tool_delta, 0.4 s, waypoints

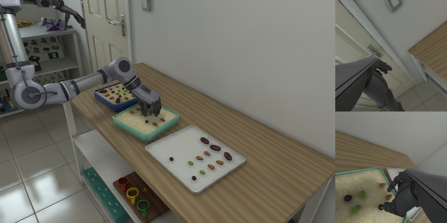R -64 536 882, 0 100 0, 99 0 -17, 14, tips 15 26 124, 22 67 126, 5 43 73, -11 40 65, -27 38 58. L -574 363 1620, 0 100 0, -80 0 -60, 96, tips 15 12 123, 26 -105 124, 5 -106 125, -16 -106 122, -40 -102 103. Base. Camera 613, 0 51 86, 100 -1 0

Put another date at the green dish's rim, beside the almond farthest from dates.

R529626498500499444502t500499500i500501500m500500501r500500501l500499501 L500500500 B500500500
